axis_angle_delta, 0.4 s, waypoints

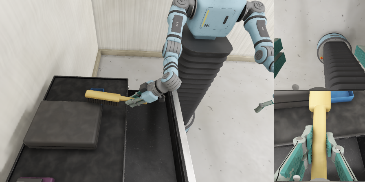R 519 -459 1084, -13 -64 -76, -99 14 5, 21. L 552 213 1074, 0 0 -100, 0 -100 0, 120. Camera 986 -474 1714, -64 5 -76, 0 100 6

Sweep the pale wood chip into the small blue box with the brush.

right position: -1.7 0.4 0.9; rotation: 0.13 0.02 -0.99 6.1; gripper: 0.1
left position: 0.0 -0.1 0.0
